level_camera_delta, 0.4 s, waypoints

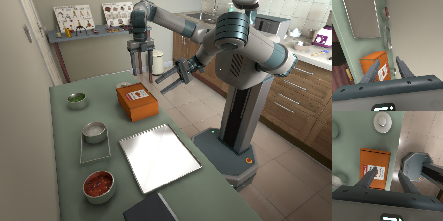R -126 435 940, 0 100 0, 88 0 48, 80. L -28 455 811, -81 38 -44, -33 -93 -18, 60. Base. Camera 1477, 0 60 80, 100 0 0

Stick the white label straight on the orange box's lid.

done
